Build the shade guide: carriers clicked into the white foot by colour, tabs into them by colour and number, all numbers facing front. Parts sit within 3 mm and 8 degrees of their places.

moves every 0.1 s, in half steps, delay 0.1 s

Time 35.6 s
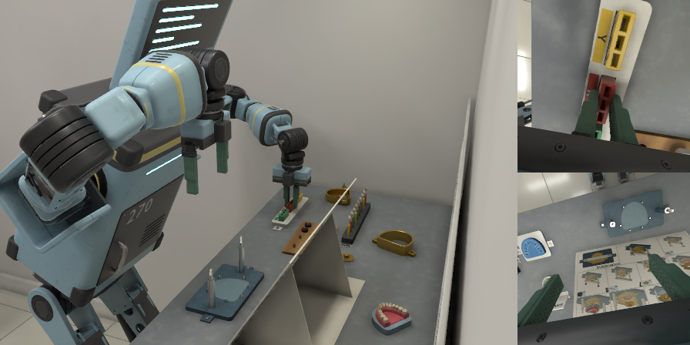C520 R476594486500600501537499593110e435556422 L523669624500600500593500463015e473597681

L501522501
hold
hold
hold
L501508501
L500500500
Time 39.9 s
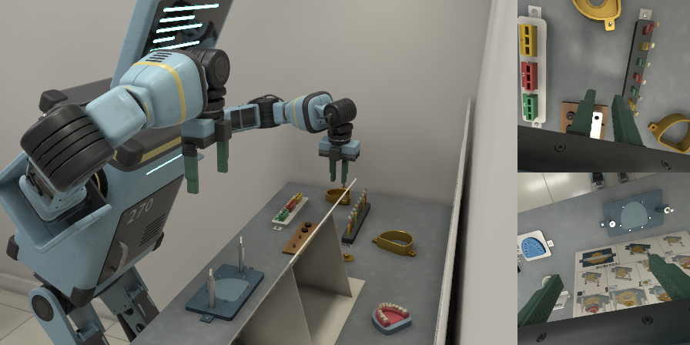C520 R476594486500600501537500593110e435556422 L563643611504600508590500457022e508603659

L550552468487490505500
L529578481493494502500
L514584494
L504574501
L500552500
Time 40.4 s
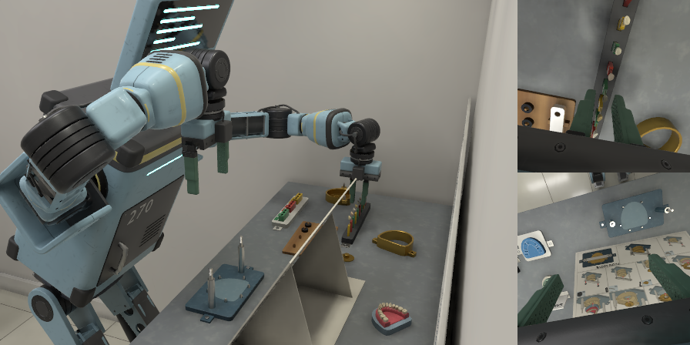C520 R476594486500600501537499593110e435556422 L572660605500600500593500464022e512609653

L500534500
L500516500
hold
hold
hold
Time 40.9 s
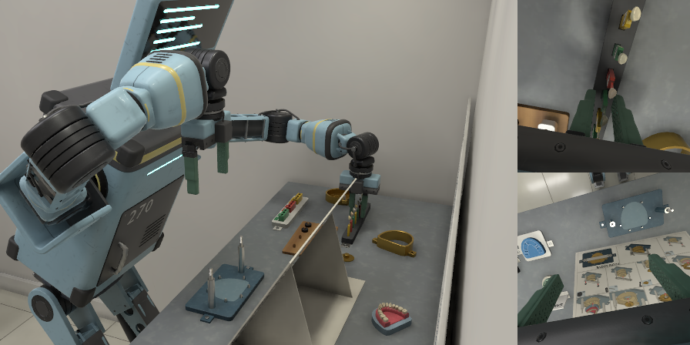C520 R476594486500600501537499593110e435556422 L572666605500600500593500463022e512611653

L500500500500500500478
hold
hold
hold
L499492501
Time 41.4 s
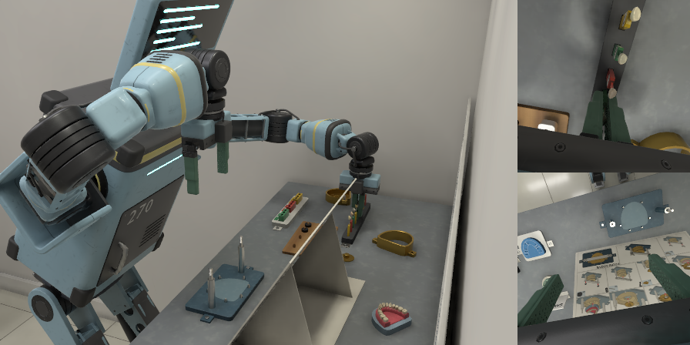C520 R476594486500600501537499593110e435556422 L572666605500600500593500463005e512611654

L499476501
L499456501
L497440500
L482442499
L455456498
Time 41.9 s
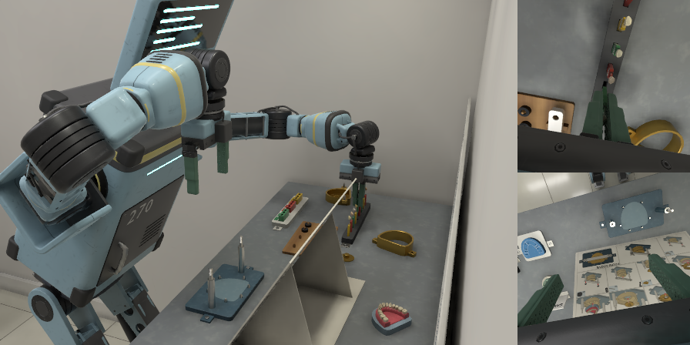C520 R476594486500600501537499593110e435556422 L572656605500600500593500463005e512608654

L428472500
L409484499
L400496498
L397500498
L395500497499502501500
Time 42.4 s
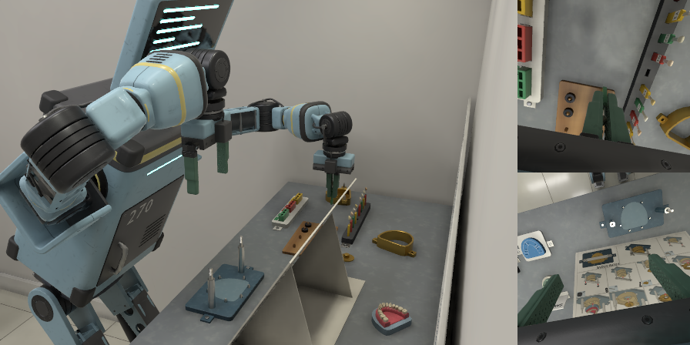C520 R476594486500600501537499593110e435556422 L550651605501600501593499463005e503605664

L395502497
L397504498
L401506499
L415510499
L436516500
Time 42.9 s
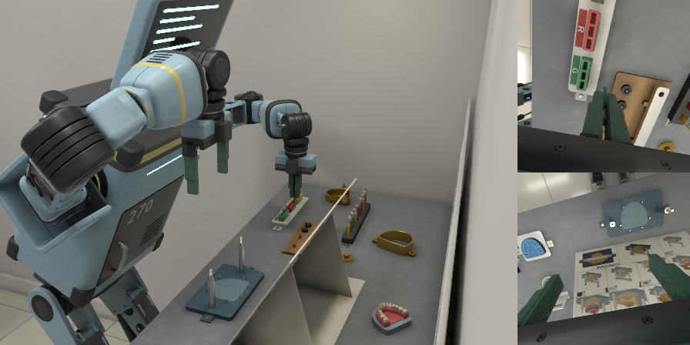C520 R476594486500600501537499593110e435556422 L520652605501600500593499463005e487600675

L462522499
L484526499
L497522500
hold
hold
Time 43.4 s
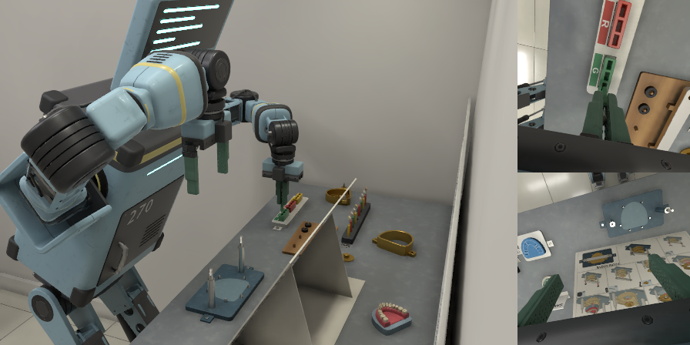C520 R476594486500600501537499593110e435556422 L515657605500600500593500463005e485599676

hold
L501510499
L500520500
L500526500
L500526500
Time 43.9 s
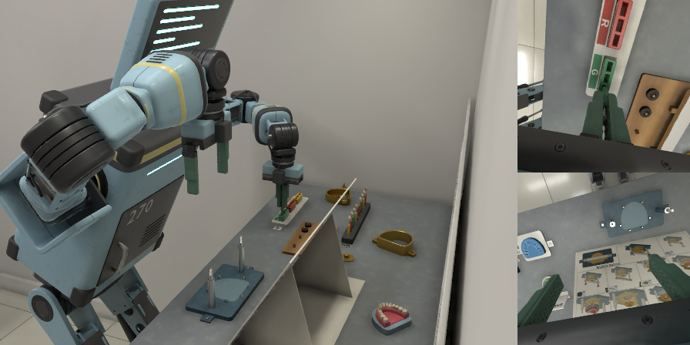C520 R476594486500600501537499593110e435556422 L515660605500600500593500463005e485600676

L500524500
L500520500
L500512500
hold
hold
L500506500500500500513
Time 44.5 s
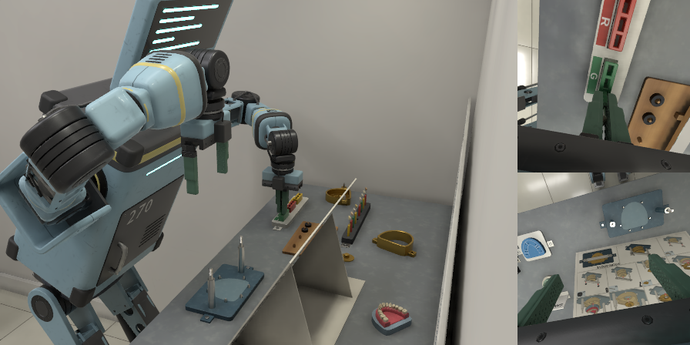C520 R476594486500600501537499593110e435556422 L515664605500600500593500463005e485601676

hold
hold
hold
L500496500500500500504
L500480500
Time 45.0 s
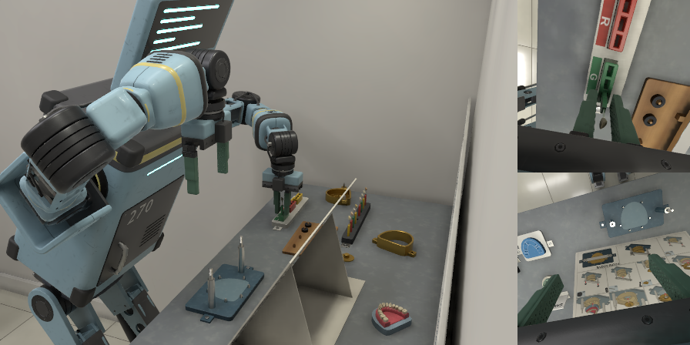C520 R476594486500600501537499593110e435556422 L515665605500600500593500463018e486601676

L501460501
L503440500
L511428503
L541442509
L573466517
